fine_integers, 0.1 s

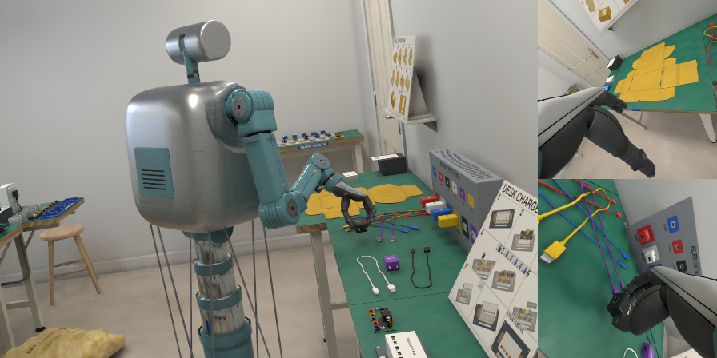R 326 -343 860, -28 -32 -90, 75 -66 0, 30, tips 15 23 124, 24 68 125, 6 69 125. L 375 165 1014, 0 0 -100, -100 0 0, 96, tips 15 12 123, 21 -106 124, 4 -106 125. Base. Camera -1151 -1555 1424, 67 72 -20, 70 -69 -15
32578,-34310,86003,26487,11899,-5920,3026,1546,2340,12407,2415,6847,12534,583,6884,12460,37534,16548,101443,22207,-22209,2,9600,1514,1198,12310,2122,-10567,12424,411,-10620,12529,0,0,0

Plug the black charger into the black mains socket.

31797,-38623,86808,24511,14680,-5553,1575,1780,4704,11746,2258,5484,12132,544,5737,12065,37508,16496,101477,22213,-22215,-2,9600,1514,1198,12310,2122,-10567,12424,411,-10620,12530,16,-21,1
